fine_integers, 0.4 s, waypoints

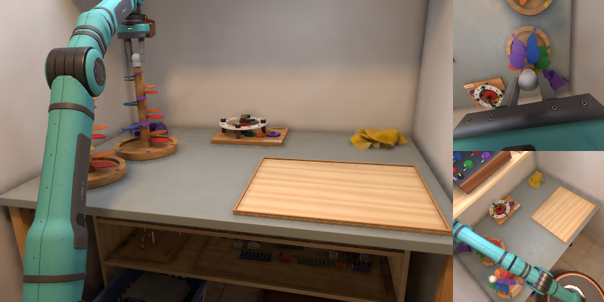R 864 124 365, 0 0 -100, 5 100 0, 36. Base. Camera -456 -512 456, 93 22 -31, 21 -98 -4
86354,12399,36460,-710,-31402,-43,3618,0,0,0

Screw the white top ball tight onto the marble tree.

86262,12440,36249,-16003,-26961,55,3017,-9,-7,1
